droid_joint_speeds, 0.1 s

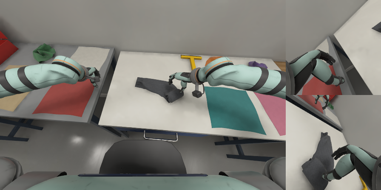R joints 61 78 -55 133 79 -63 53, 437 -167 906, 1 1 -100, 76 65 1, 54, tips 13 6 105, 18 73 106, 3 73 106. L joints 61 78 -55 131 74 -91 105, 475 243 903, 0 0 -100, -100 -10 0, 50, tips 13 -8 104, 18 -71 105, 4 -71 105. Torso joints 202. Base. Head 0 50. Camera 159 0 1306, 50 0 -87, 0 -100 0

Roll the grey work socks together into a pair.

[-0.62, 0.27, 0.19, 0.35, -0.97, 0.44, 0.44, 0.54, 0.010, 0.130, -0.010, 0.000, -0.080, 0.000, 0.000, -0.051, -0.010, 0.00, 0.00, 0.00, 0.00, 0.00, 0.00, 0.00, 0.37, 0.000, 0.000, 0.000, 0.000, 0.000, 0.000, 0.000, 0.000, 0.000, 0.000, 0.000, 0.000, 0.00, 0.00, 0.00]
